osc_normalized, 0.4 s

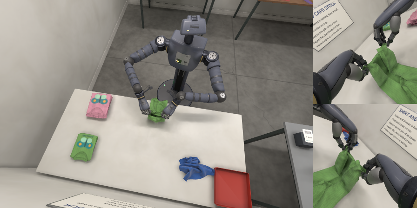R 637 -98 169, 16 28 -95, 69 66 31, 0, tips 16 43 122, 21 57 125, 4 56 124, -12 52 122, -27 54 110. L 613 29 168, 27 -17 -95, -90 30 -31, 2, tips 16 -42 122, 21 -59 125, 4 -59 124, -13 -55 122, -27 -58 110. Base. Camera 1025 130 1298, -39 -16 -91, -39 92 1

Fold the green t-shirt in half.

[0.185, 0.026, 0.002, 0.000, 0.000, 0.000, 1.00, 0.000, 0.000, 0.000, 0.000, 0.000, 0.000, 0.000, 0.000, 0.000, 0.000, 0.000, 0.000, 0.000, 0.000, 0.000, 0.181, 0.024, 0.000, 0.001, 0.003, 0.012, 1.00, 0.000, 0.000, 0.000, 0.000, 0.000, 0.000, 0.000, 0.000, 0.000, 0.000, 0.000, 0.000, 0.000, 0.000, 0.000, -0.184, 0.000, -0.003]
